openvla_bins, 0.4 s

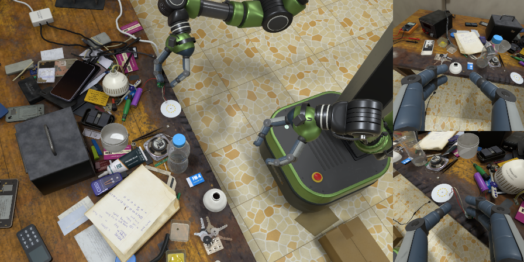R -91 -158 1233, -36 91 18, -91 -39 14, 25, tips 0 -22 145, 12 20 147, -12 20 147. L 171 49 977, -75 59 28, -48 -79 38, 40, tips 0 29 146, 12 -28 147, -12 -28 147. Camera 1060, 7 -47 -88

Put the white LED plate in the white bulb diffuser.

126 134 129 128 128 128 51 128 128 128 128 128 128 128 128 128 128 128 128 128 128 128 81 128 128 128 128 128 128 128 128 128
